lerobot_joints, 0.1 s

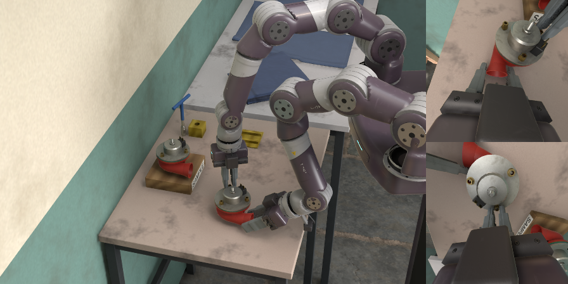R joints -12 53 28 81 2 18 -89, 460 -104 80, 0 1 -100, 99 16 1, 13. L joints -34 79 25 101 10 -77 5, 408 2 26, 74 -29 -61, -37 -93 0, 46. Torso joints 841. Base. Camera 506 1338 1269, 0 -81 -59, -100 2 -3
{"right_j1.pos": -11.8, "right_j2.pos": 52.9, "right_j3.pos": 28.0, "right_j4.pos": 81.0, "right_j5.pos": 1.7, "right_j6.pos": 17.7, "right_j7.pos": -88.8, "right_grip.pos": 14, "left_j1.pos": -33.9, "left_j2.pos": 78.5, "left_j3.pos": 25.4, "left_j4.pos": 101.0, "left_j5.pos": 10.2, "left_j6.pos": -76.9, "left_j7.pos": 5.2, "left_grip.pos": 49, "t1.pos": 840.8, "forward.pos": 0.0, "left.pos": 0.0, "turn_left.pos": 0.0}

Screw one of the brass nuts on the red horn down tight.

{"right_j1.pos": -11.8, "right_j2.pos": 53.7, "right_j3.pos": 27.6, "right_j4.pos": 79.3, "right_j5.pos": 1.7, "right_j6.pos": 19.4, "right_j7.pos": -119.8, "right_grip.pos": 14, "left_j1.pos": -33.9, "left_j2.pos": 78.6, "left_j3.pos": 25.4, "left_j4.pos": 100.9, "left_j5.pos": 10.2, "left_j6.pos": -76.6, "left_j7.pos": 5.2, "left_grip.pos": 40, "t1.pos": 840.7, "forward.pos": -0.1, "left.pos": -0.1, "turn_left.pos": 0.0}
